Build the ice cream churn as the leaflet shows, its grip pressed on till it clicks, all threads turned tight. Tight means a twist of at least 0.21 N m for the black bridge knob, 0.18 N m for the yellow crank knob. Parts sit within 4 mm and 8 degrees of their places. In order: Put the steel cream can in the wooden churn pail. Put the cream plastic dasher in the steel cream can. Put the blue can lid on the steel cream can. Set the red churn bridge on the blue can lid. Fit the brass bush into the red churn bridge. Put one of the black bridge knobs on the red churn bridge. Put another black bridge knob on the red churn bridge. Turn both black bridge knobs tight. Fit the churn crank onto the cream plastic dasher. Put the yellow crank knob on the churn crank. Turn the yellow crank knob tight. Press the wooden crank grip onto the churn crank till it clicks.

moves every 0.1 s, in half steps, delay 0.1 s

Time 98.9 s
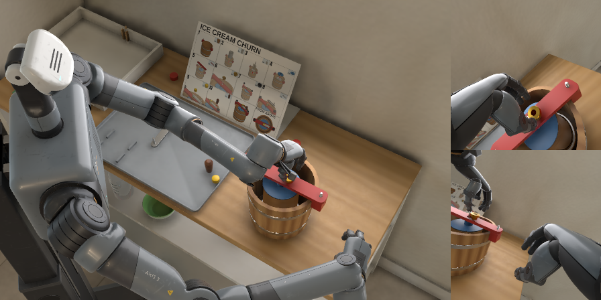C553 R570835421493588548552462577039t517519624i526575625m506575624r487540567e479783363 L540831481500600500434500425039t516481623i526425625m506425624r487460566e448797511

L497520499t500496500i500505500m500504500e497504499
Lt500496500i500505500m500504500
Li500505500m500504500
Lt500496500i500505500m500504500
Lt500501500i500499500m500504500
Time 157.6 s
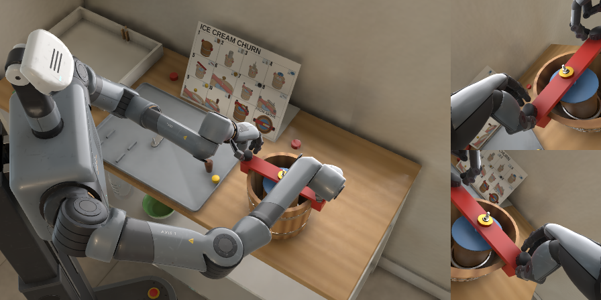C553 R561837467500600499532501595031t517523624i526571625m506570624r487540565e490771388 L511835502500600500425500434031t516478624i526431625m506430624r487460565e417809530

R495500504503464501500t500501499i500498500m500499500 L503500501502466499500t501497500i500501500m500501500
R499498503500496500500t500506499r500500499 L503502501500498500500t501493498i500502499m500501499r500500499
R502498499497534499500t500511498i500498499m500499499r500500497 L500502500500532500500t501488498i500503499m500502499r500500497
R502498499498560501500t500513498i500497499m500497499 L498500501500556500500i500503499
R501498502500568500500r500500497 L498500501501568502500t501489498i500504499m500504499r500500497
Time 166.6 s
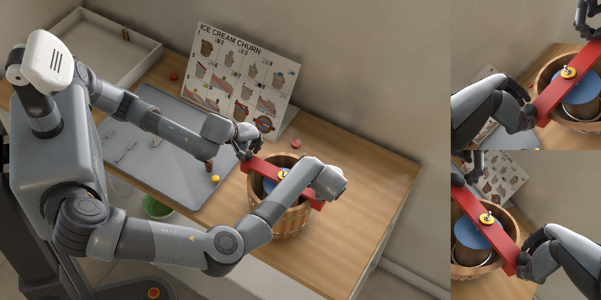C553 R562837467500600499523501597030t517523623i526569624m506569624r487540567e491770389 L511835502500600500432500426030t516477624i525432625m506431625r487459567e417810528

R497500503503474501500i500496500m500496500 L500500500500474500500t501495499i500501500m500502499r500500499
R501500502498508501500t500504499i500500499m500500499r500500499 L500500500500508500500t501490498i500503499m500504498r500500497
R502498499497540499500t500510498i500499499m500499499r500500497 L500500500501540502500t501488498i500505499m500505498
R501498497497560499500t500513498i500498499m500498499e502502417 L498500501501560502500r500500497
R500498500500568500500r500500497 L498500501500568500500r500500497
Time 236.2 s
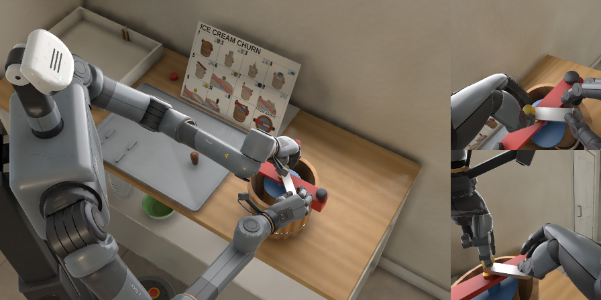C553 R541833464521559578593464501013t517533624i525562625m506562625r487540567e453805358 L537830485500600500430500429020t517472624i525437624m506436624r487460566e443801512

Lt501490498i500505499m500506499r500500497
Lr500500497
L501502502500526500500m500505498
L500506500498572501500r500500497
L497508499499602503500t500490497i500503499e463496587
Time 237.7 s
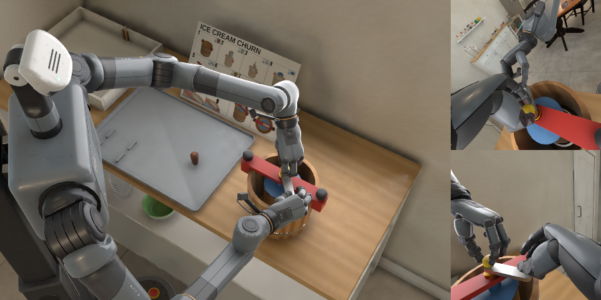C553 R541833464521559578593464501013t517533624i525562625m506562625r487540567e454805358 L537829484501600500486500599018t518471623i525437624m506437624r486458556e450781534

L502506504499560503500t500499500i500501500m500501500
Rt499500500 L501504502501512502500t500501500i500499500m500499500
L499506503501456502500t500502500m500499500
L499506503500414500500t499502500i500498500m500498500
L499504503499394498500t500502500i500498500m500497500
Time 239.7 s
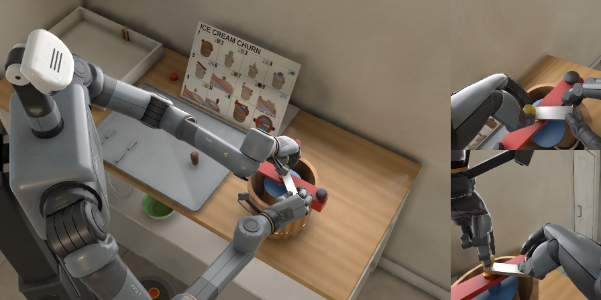C553 R541833464521559578593464501013t516533624i525562625m506562625r487540567e453805358 L537830485500600500430500429019t517472624i525437624m506436624r487460566e444800514

L501500497500502500500r500500497
L500504500500534500500i500504499m500503499r500500497
L498508501501580502500e469498571
L496508502499608503500t501492498r500500497e464488591
L496508502499616503500t501491498i500504499m500503499e467478587
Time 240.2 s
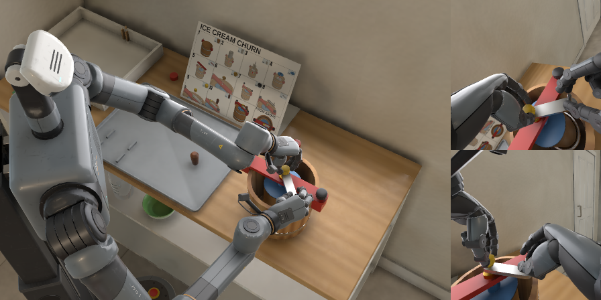C553 R541833464521559578593464501013t516533624i525562625m506562625r487540567e453805358 L537830484500600500408500460018t517471624i525437624m506436624r487460561e441800521

L496510502499616503500t500490497i500505499r500500497e480466576
L498510501499614503500
L499510503499612503500r500499498
L500512504499608503500t500491498m500504499
L499512507499606503500r500499499
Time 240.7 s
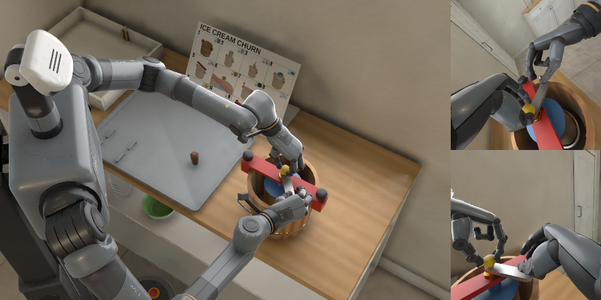C553 R541833464521559578593464501013t517532624i525562625m506562625r487540567e454805358 L537830484500600501420500560018t517470623i525437624m506436624r487459558e438789539

L499512507500608504500
L500512504500610504500r500499499
L500512504500612504500
L500508504500596504500t500495499i500504500m500502500
L499506503502558504500t500499500i500501500m500501500r500501500
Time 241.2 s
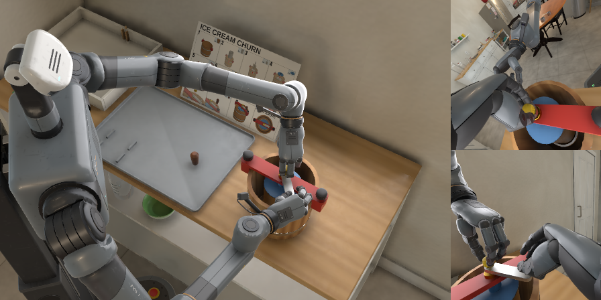C553 R541833464521559578593464501013t517532624i525562625m506562625r487540567e454805358 L537829484501600500507500600018t517470623i525437624m506436624r487458557e455776530

L499504503501508502500t500501500i500499500m500499500r500501501
L499506503500450500500t500502500i500498500m500498500
L497506503500410500500t499502500i500498500m500497500
L496504502499396498500t500502500i500498500m500497500
L499500498499394498500t500503500i500497500m500497500
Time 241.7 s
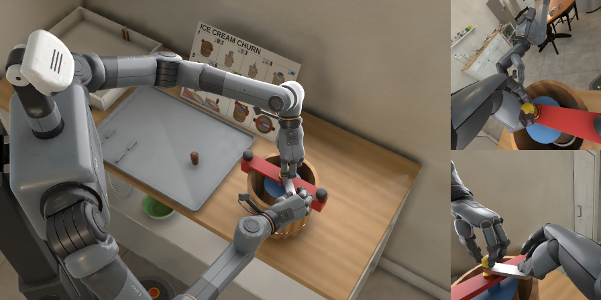C553 R541833464521559578593464501013t516532624i525562625m506562625r487540567e454805358 L537830485500600501478499598024t517473623i525433625m506433624r487459558e452778532

L500498494499394498500i500497499m500497500
L501498493498396496500m500498500
L500500496498396496500t500501500m500500499r500500501
L501498497499394498500t500501500i500499500m500501500r500501504
L501498497499390498500m500500501r500501505
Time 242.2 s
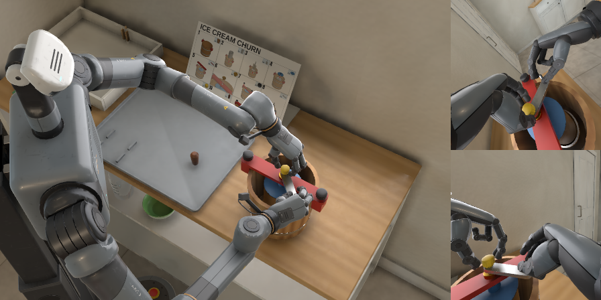C553 R541833464521559578593464501013t516532624i525562625m506562625r487540567e454805358 L537830485499600500407499536029t517476623i526430624m506430624r487459558e438788541

L501498497501386497500t500501500r500501506
L501500497501382497500t500495500i500504500m500504500r500500506
L501498497501382497500t500495500i499509500m500505500
L502498499504410498500m500505500
L499500498504454500500t500501500i500504500m500505500
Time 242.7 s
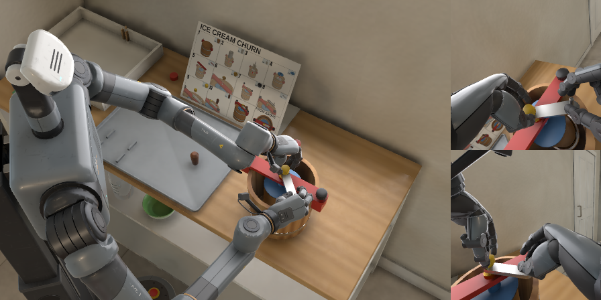C553 R541833464521559578593464501013t516532624i525562625m506562625r487540567e454805358 L537830485501600498422500437022t517473624i525435624m506434625r487460566e442799522

L498502501503512501500t500499500i500499500m500501500
L497508503501570502500t501495499i500500499m500501499r500500499e474494563
L497508503499604503500t501490498i500503499m500502499r500500497e464486589
L494506502499616503500t501489497m500503498e465476588
L496506502501616502500m500503499r500500497
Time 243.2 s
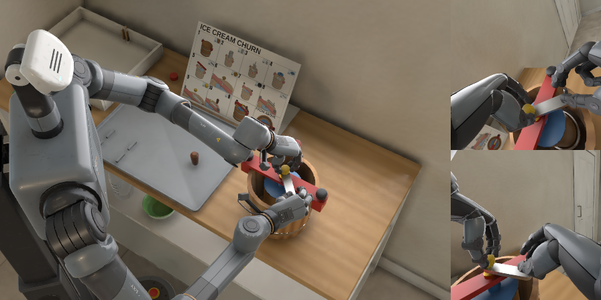C553 R541833464521559578593464501013t516532624i525562625m506562625r487540567e453805358 L537830484500600500403500476019t518471623i525436624m506436624r487460565e440797527

L498506501501616502500i500505499m500504499r500500497
L500508500499612503500t499492498r500500497
L499508503499606503500r500500497
L498508505499604503500r500500497
L500508506500604504500
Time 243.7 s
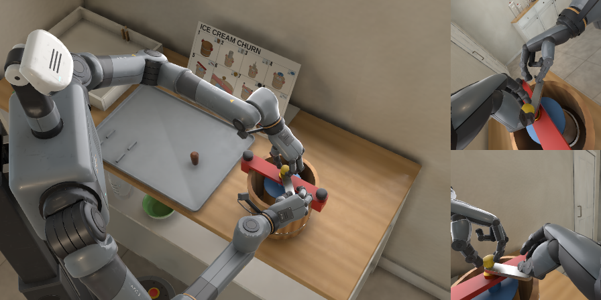C553 R541833464521559578593464501013t516532624i525562625m506562625r487540567e454805358 L537830484500600501430500571018t517471623i525437624m506436624r487460560e440785542

L500508504500604504500r500499497
L500508504500608504500
L500506504500606504500t499493499i500504499
L499502503499574503500t500498500i500502500m500501500r500500501
L499500503t500501500i500499500m500499500r500501502
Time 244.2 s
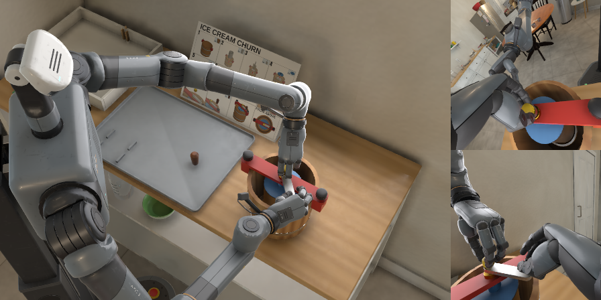C553 R541833464521559578593464501013t517532624i525562625m506562625r487540567e454805358 L537830484500600500516500599018t517471623i525437624m506436624r487459557e457774528

Rt500501500 L499502503500472500500
L498504501500422500500t500502500i500498500m500498500
L498502501499398498500t500502500i500498500m500498500
L499500498499392498500t500503500i500497500m500497500e423546565
L500498496499390498500i500497500m500497500e429554538
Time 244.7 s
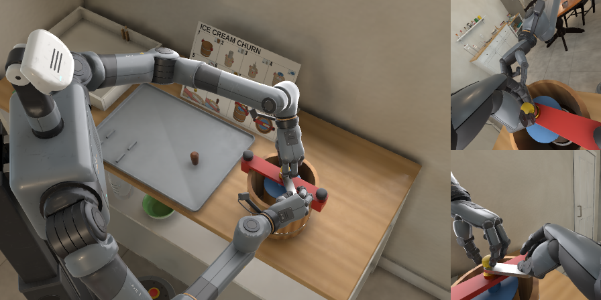C553 R541833464521559578593464501012t517533624i525562625m506562625r487540567e454805358 L537830485499600501466499594024t518473623i525433625m506432625r487460559e450778536

Rt500499500 L502496495498392496500
L502496495498392496500m500499500
L500498496498388496500t500501500i500499500r500500504
L500498496500386496500i500499500r500500505
L503498497501384497500t499502500r500500506
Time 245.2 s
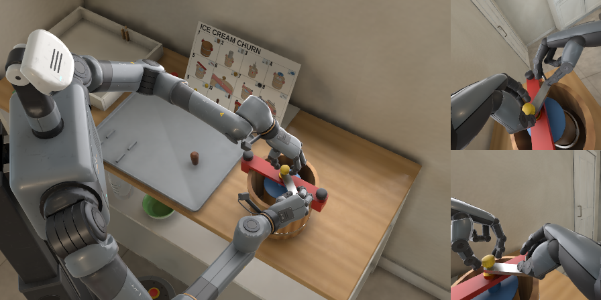C553 R541833464521559578593464501013t517532624i525562625m506562625r487540567e454805358 L537830485499600499402499519029t517475623i526430625m506430625r487460561e437791539

L504498498501382497500t499496500i500505500m500505500r500500505
L502498499502382499500r500500503
L500498500502404499500i499505500m500505500
L499498498502450499500t500499500i499505500m500505500
L498500501503486501500i500501500m500501500
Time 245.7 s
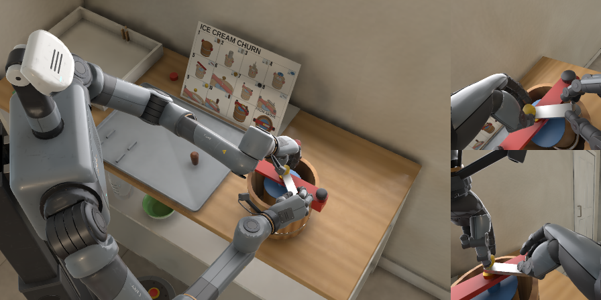C553 R541833464521559578593464501013t517532624i525562625m506562625r487540567e454805358 L537830485501600499429500430021t516473623i525435625m506435625r487460567e443800517

Lt501495499i500502499m500502499r500500498
Lt501490498i500503499m500502499r500500497
Li500503499m500503498
L501500497500506500500t501490498i500505499m500505498r500500497
L502504499500544500500r500500497e484496544
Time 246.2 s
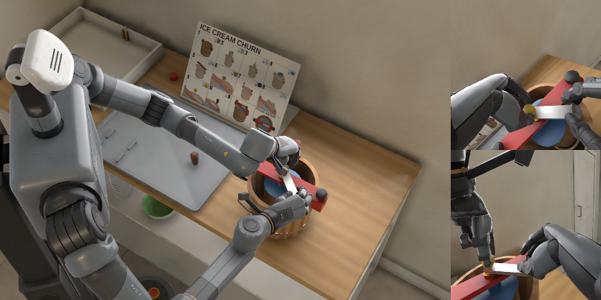C553 R541833464521559578593464501013t517532624i525562625m506562625r487540567e454805358 L537830485500600500430500429018t516471623i525436625m506436624r487460564e444799515

L498508501501588502500i500506499
L494508502499610503500r500500497
L496510502499616503500
L499510503499616503500
L499512503499614503500m500504499r500499497
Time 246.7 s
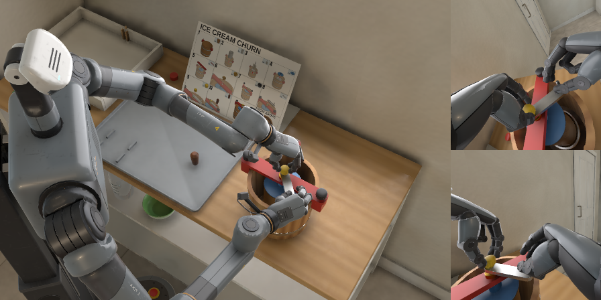C553 R541833464521559578593464501013t517532624i525562625m506562625r487540567e453805358 L537830484500600500400500507018t517471623i525437625m506437624r487460560e438796532

L499512503499612503500
L498512505499608503500
L499512507499606503500
Rt499501500 L499512507500604504500t500491497r500499499
L500512504500606504500
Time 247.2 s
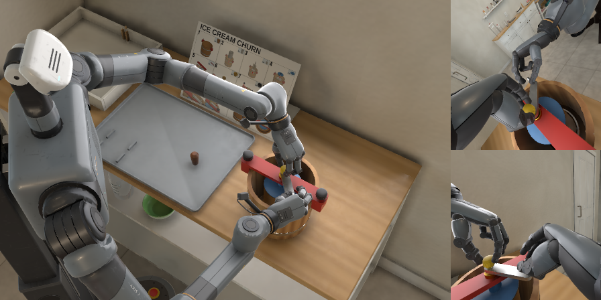C553 R541833464521559578593464501013t517532624i525562625m506562625r487540567e453805358 L537829485501600500453500588018t517471623i525437625m506437624r487459557e444782540

L500512504500610504500
Rt499501499 L499510503500592504500t500495499i500503499m500502499
L497506503502552504500t500499500i500501500m500501500
L497504503501500502500t500501500i500499500m500499500r500501501
L497506503500446500500t500501500i500498500m500498500
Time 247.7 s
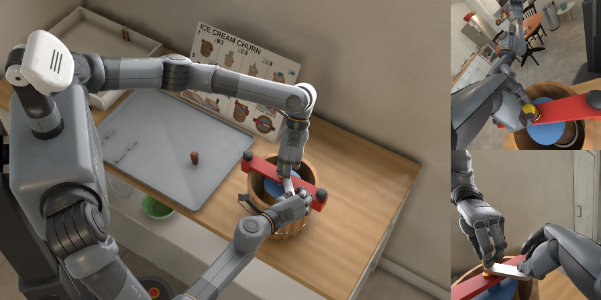C553 R541833464521559578593464501013t517532623i525562625m506562625r487540567e453805358 L537829484500600500522500598019t517472623i525436625m506436624r486458556e460772523

L497506503502408499500t500502500i500498500m500497500
L496504502499392498500t500502500i500497500m500497500
L498500496498390496500t500504500i501494499m500496500r500500503e423552554
L500498494498392496500i501494499m500496500r500501505
L501496493498392496500r500501506e450554504
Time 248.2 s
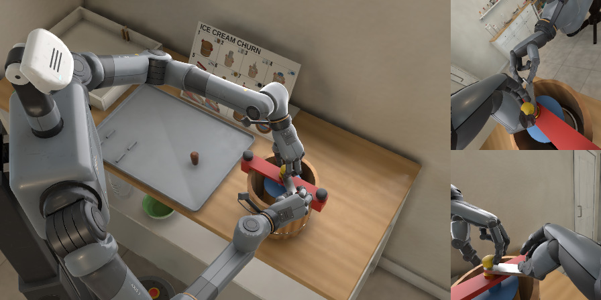C553 R541833464521559578593464501013t516533623i525562625m506562625r487540567e454805358 L537830485499600501439499579028t517475623i526431624m506431624r487459559e444783539

L502498495499390498500i500499501r500500506
L501498497499386498500i500501501m500500501r500500504
L502498499500382496500r500500503
L502498499500382496500t500499501i500503500m500501501
L501498497501382497500t500493501i499507500m500506500e533524413
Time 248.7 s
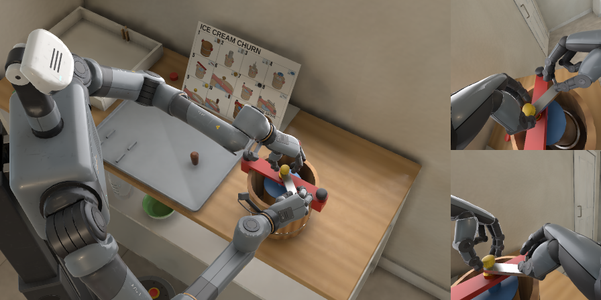C553 R541833464521559578593464501013t516533623i525562625m506562625r487540567e454805358 L537830485500600499401500486031t517477623i526429625m506429625r487460566e437796532

L502498499502388499500t500491501
L502498499502426499500t500495500i499507500m500506500
L499500498502476499500t500499499i500503499
L499504503503538501500t501495498i500503499m500502499
L497508503501588502500t501490497i500504498m500503498r500500497e467494577
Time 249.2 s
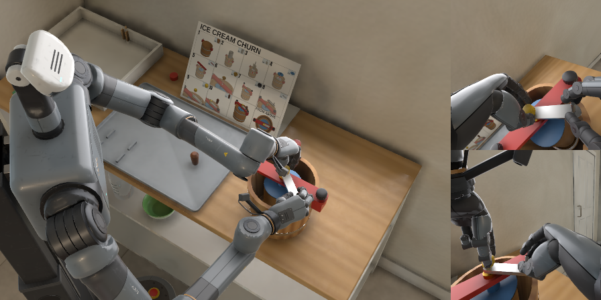C553 R541833464521559578593464501013t516533623i525562625m506562625r487540567e453805358 L538830484500600499429500430020t516472624i525436625m506435625r487460566e444800515

L494508502501610502500t501487497i500504499m500504498e462484592
L496506502499614503500t500489498r500500497e470474584
L498508501499616503500i500505499r500500497
L498508501499616503500r500500497
L499510503499612503500
